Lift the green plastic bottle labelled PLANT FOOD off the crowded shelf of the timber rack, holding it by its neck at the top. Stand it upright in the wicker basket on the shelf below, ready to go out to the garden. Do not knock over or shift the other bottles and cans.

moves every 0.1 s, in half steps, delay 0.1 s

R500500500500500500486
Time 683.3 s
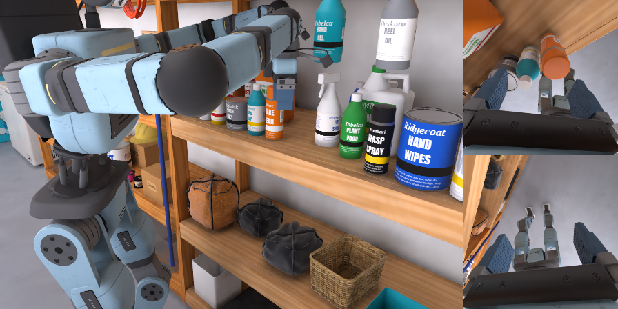C522 R532555469500600500496500400094e486523381 L542548583500600500497500400094e478521657

R502502500500498498500 L497500495497502504500
R506504503499496494500 L490498488493504507500
R509504505500492490500 L485496481490506511500
R511506508500490488500 L480496475486508514500
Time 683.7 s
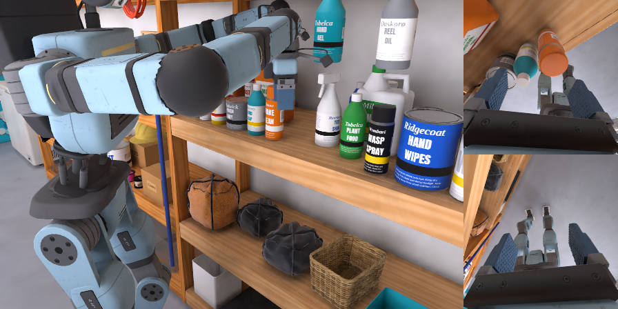C522 R532555470503600500499500400080e486523381 L541548581496600496495496400094e478521657

R515508508500488486500 L475494468483510518500
R517510511500486484500 L469492463481512521500
R518510513503484482500 L466494460478512525500
R520512515503484480500 L462494458478514527500
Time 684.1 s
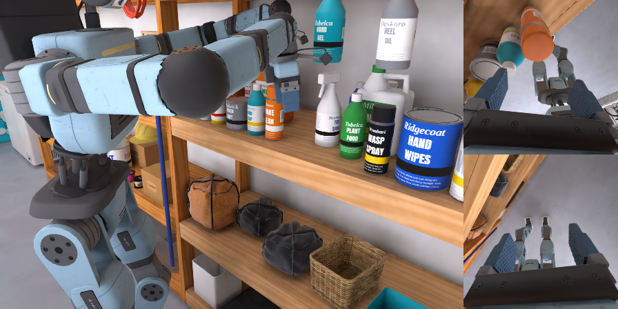C522 R536557472515599501509500400080e487524382 L535547574481597484488481403094e480523656

R522512516503484480500 L460494455480514525500
R522512516503484482500 L459496451480514525500
R524512516505484483500 L455496449480516527500e517512482
R526514518505484483500 L454496446482516528500
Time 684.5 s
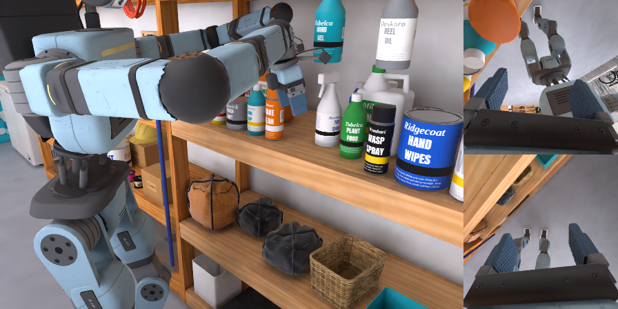C522 R541560475528596506521500402080e487526382 L526545563460587472483463409094e483527653

R529516523507482483500 L448496443484516526500
R533518525507482481500 L443500437484518526500
R534520528507484481500 L438504432484518524500
R536518530509486481500 L432508427486518522500e528522464
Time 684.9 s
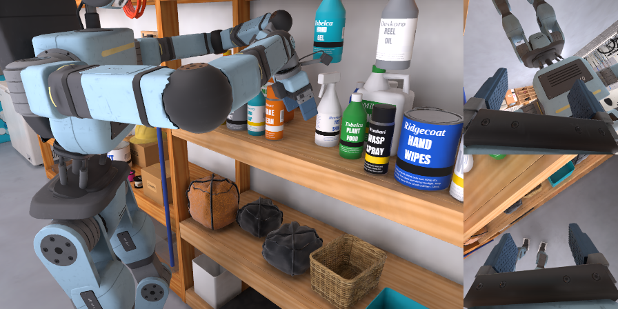C522 R547563481540591515534501406080e488530382 L514545550440574468480448417094e488531648

R536514530509488481500 L431510425489518517500e531516458
R532512527509488481500 L431514423494518511500e534512453
R530510527511488479500 L436510419497516508500e537510443
R531506525511490479500 L444500415497516504500e539504433
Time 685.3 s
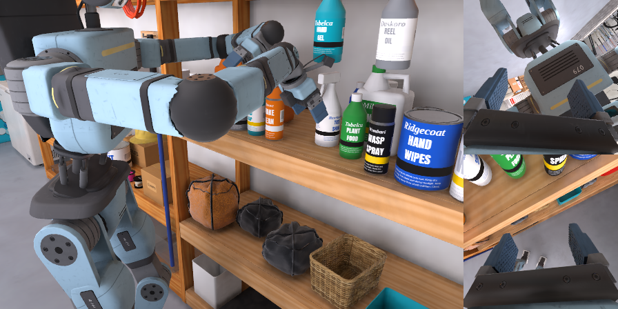C522 R555567487550583526544502410080e490534385 L498548533428564473475440424094e495535638

R531504525511492479500 L451492412498516500500e540496421
R529504525511492479500 L457484410498514498500e540490413
R527504524511492479500 L463478409498514498500e534480410
R527502524514492478500 L468474408498514498500e531476402
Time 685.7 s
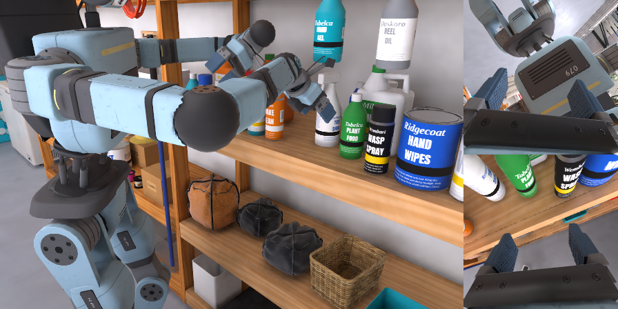C522 R562568493560572536550502413080e490539386 L488545513425564481466439428094e503534621

R525502522514492478500 L472470407499514496500e524476398
R525500522513492480500 L476466407499512494500e518468394
R525502524513494480500 L478466408499512494500e512470395
R528494527514494478500 L480460408499512494500e506464396
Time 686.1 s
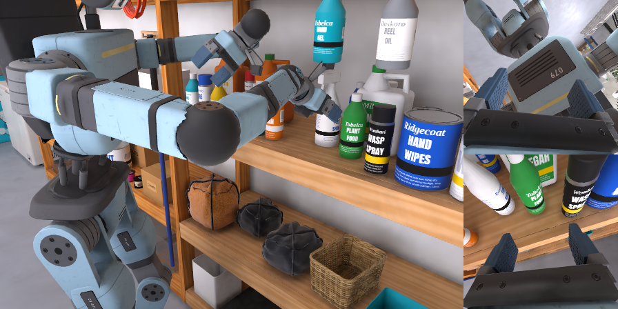C522 R568568499568557546555502417080e491545388 L482538492426566489457441432094e509528598

R530500531513494480500 L481462410499512492500e498460392
R535496536513496480500 L483460410497512491500e491460398
R540494543511496479500 L485458413497512491500e485462399
R542494545511496481500 L488460417499512494500e478460404
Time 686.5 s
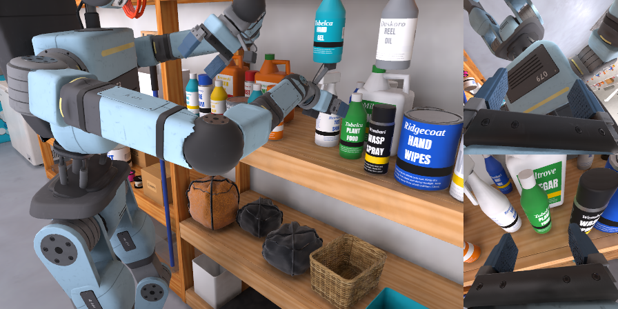C522 R575567506573541554559501419080e492552392 L478529472429570496447443437094e509520574

R540494543510496485500 L491464428499510494500e477466415
R535496538508496487500 L493468438499508494500e477476428
R528494531505498491500 L495474451499506494500e479480442
R521496523505500495500 L496480463499504496500e481478455
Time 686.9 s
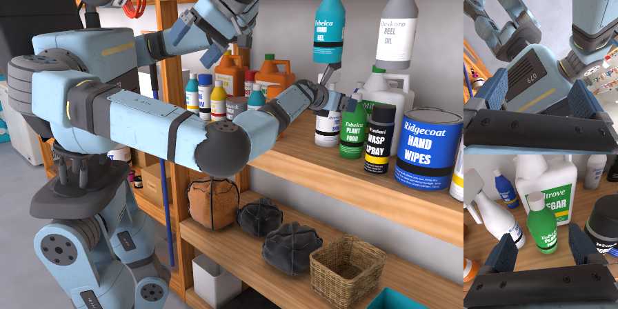C522 R583566515575529559562500421080e495557402 L477521456432574501440445442094e504512554

R514498516505500497500 L497488477
L500496490
hold
hold
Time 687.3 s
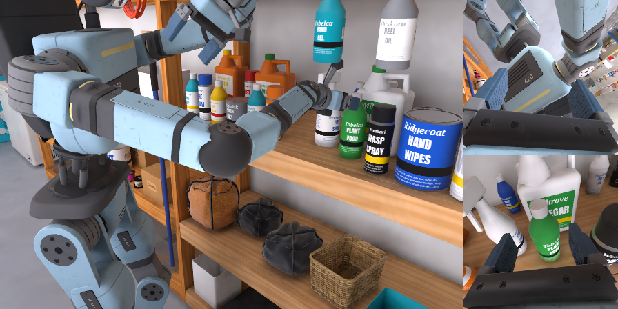C522 R585566518576526560562501421080e497560406 L476519452433575502438446443094e502509548

R502498500
R513498508500502498500
R525498520
R542500533500504500500
R554498541500506498500
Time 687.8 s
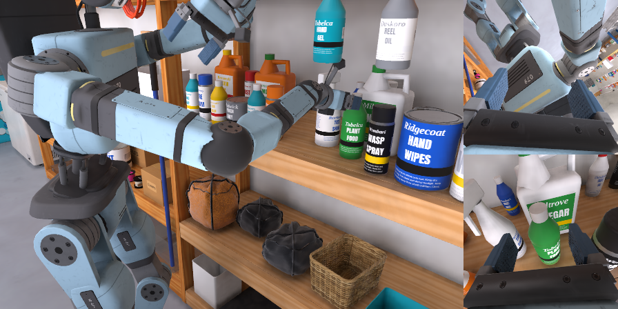C522 R588565520577525559561500421080e498559409 L476519452434575501438446443094e502509548

R552500540
R545498533500502500486
R533498521
R520498513
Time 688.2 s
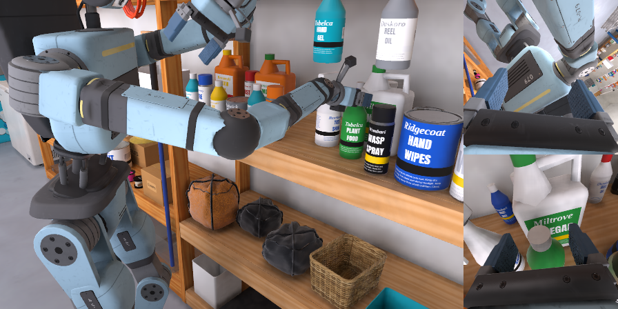C522 R598565527578525557559500419080e502557423 L476519452433575501438446443094e502509548

R509500505
hold
R500500500
hold
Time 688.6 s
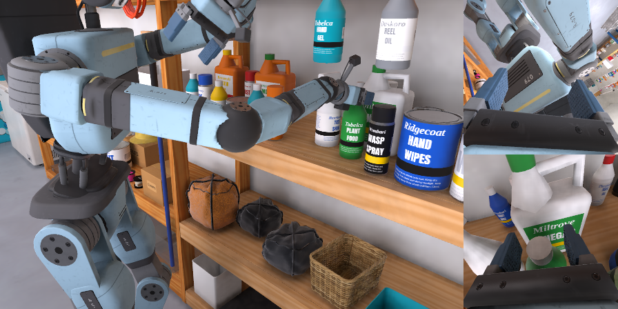C522 R602565530578525557559500419066e503555427 L476519452433575501438446443094e502509548

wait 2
R500500500500500500460
R500500500500500500460
R500500500500500500460
R500500500500500500460
R500500498500500500490
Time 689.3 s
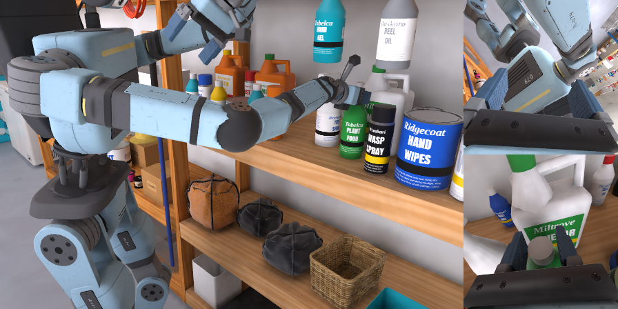C522 R602565530578525557559500419045e503555427 L476519452433575501438446443094e502509548

R500500498500500500490
R502500498500500500490 L500500500
hold
R500500500
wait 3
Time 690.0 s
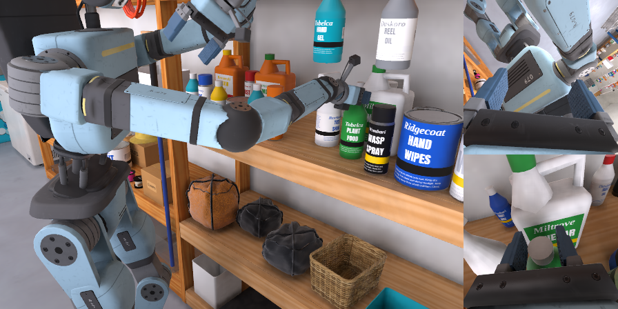C522 R602565530578525557559500419045e503555427 L476519452433575501438446443094e502509548

hold
R498488498
R495478493
R480472483
R462474468
R443482451500498500500
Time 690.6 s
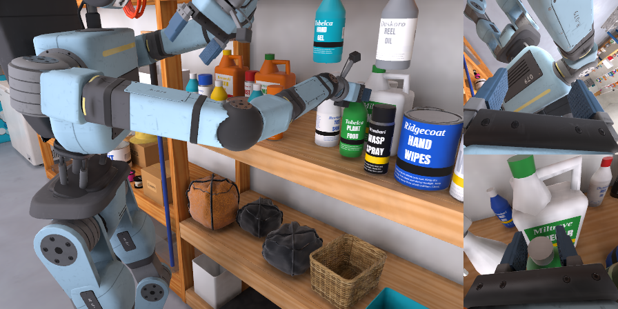C522 R601562528578525557559500419045e502554423 L477519452433575501438446443094e502509548

R432492439
R428498430502498500500
R426498430502496500500
R426496430
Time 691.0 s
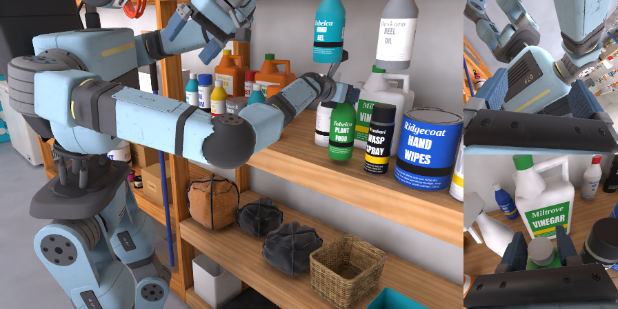C522 R587560515578525557559500419045e497557405 L476519452433575501438446443094e502509548

R427494432500498498500
R434498439
R447498451500496500500
R463498466
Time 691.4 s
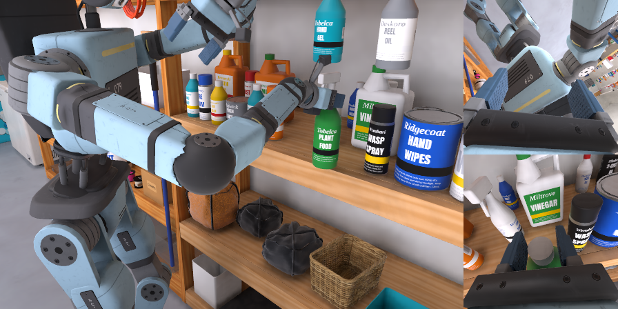C522 R572560500577525559560500420045e487559386 L476519452433575501438446443094e502509548

R477498478
R489498490
hold
hold
